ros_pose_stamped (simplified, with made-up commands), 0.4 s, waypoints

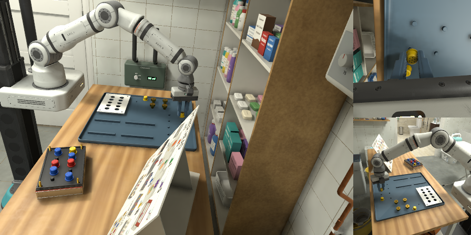R 718 -186 55, 0 0 -100, -97 -25 0, 19. Base. Camera 643 -1196 614, 4 86 -50, 99 1 10
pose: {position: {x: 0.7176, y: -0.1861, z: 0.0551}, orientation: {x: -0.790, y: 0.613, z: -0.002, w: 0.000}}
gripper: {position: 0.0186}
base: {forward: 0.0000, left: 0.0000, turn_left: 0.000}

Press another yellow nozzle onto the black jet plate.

pose: {position: {x: 0.6246, y: -0.2952, z: 0.0847}, orientation: {x: -0.790, y: 0.613, z: -0.001, w: 0.000}}
gripper: {position: 0.0104}
